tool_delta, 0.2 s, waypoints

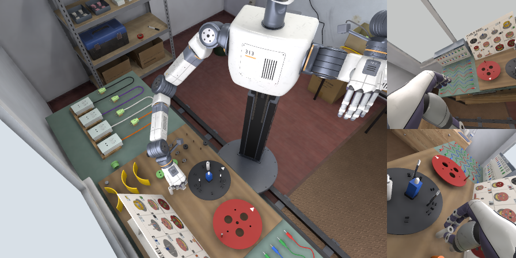R -134 1105 489, 0 100 0, 63 0 -78, 6, tips 15 35 124, 24 56 126, 6 56 125, -9 40 63, -21 39 57. L 422 609 522, 0 100 0, 46 0 89, 96, tips 15 12 123, 21 -106 124, 4 -106 125, -13 -107 122, -28 -104 102. Base. Camera 1177, -5 81 58, 100 7 0

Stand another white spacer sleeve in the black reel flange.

R500500480500500500494t502516494i498490496m500492496r500500498l501501498 L500500500 B500500500
